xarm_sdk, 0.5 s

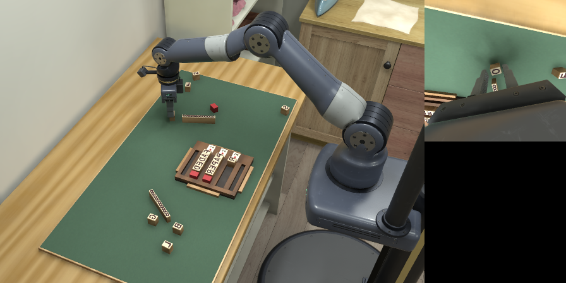R 669 -75 54, 0 0 -100, 39 -92 0, 35. Base. Camera 151 1019 1079, 23 -68 -70, -94 -33 1
arm.set_servo_cartesian([668.7, -74.9, 54.2, 179.9, -0.1, 23.0])
arm.set_gripper_position(268)
base.move(0.0, 0.0, 0.0)

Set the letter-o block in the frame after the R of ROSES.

arm.set_servo_cartesian([668.7, -74.3, 39.6, 179.9, -0.1, 22.5])
base.move(0.0, 0.2, 0.0)
